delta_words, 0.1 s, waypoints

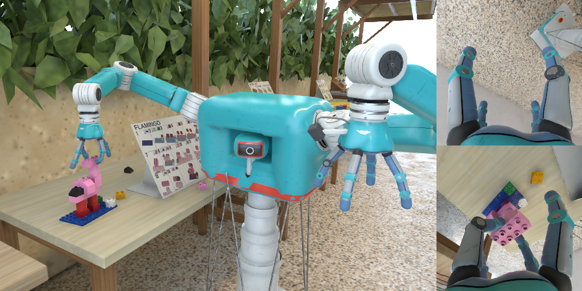R -407 307 1027, 0 100 0, 92 0 -39, 26, tips 0 -19 122, 76 0 121, 0 20 122, -82 0 119. L 248 209 534, 0 100 0, -78 0 63, 126, tips 0 73 123, 73 0 123, 0 -73 123, -73 0 123. Base. Camera 482, 0 24 97, 100 -1 0

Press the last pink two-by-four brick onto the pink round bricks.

R down 2 tipaway 0 close 13t500500500m500499500r498500499 L right 0 tipaway 0 B500500500
